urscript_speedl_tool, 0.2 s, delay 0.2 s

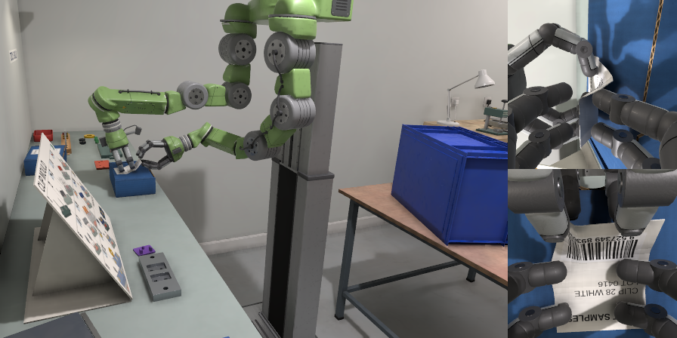R -430 441 1367, 23 97 11, 42 0 -91, 34, tips 18 -25 130, 18 25 131, -18 24 130, -18 -24 130. L -376 414 1390, -85 34 -40, 31 94 14, 15, tips 15 7 144, 18 -24 146, -18 -24 145, -18 7 146. Base. Camera 505, 2 29 96, 100 -5 0

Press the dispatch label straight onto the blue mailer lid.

speedl(in_tool([0.000, 0.000, 0.000, 0.00, 0.00, 0.00]), a=5) # right
rq_move(185) # right
set_thumb([0.000, 0.000, 0.000]) # right
set_index([0.000, 0.000, 0.000]) # right
set_middle([0.000, 0.000, 0.000]) # right
set_ring([0.000, 0.000, 0.000]) # right
speedl(in_tool([-0.002, 0.010, -0.050, 0.00, 0.00, 0.00]), a=5) # left
rq_move(237) # left
set_thumb([0.029, -0.015, 0.011]) # left
set_index([0.000, 0.000, 0.000]) # left
set_middle([0.000, 0.000, 0.000]) # left
set_ring([0.000, 0.000, 0.000]) # left
set_base([0.000, 0.000, 0.00])
